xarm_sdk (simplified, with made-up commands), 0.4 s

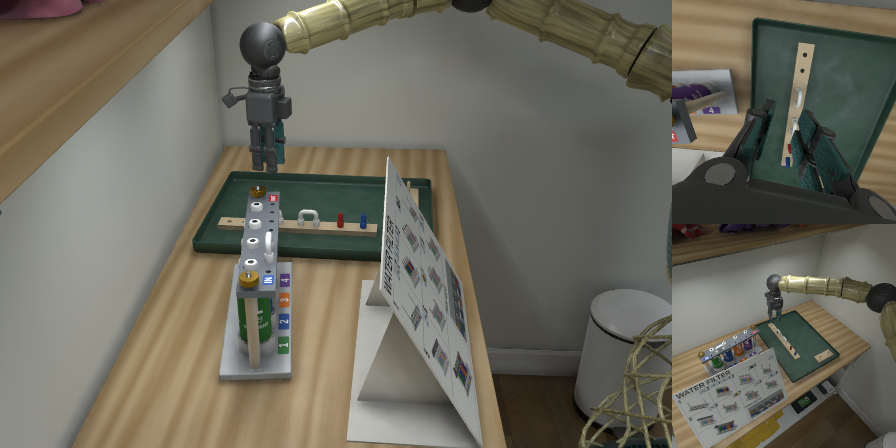R 922 -284 986, 0 0 -100, -29 -96 0, 32. Base. Camera 815 1047 1557, -2 -88 -48, -100 2 0
arm.set_servo_cartesian([922.3, -284.5, 986.0, -179.9, 0.0, -17.0])
arm.set_gripper_position(244)
base.move(0.0, 0.0, 0.0)

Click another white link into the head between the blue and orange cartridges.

arm.set_servo_cartesian([923.8, -318.2, 925.4, -179.8, 0.1, -7.8])
base.move(-0.2, 0.1, 0.0)
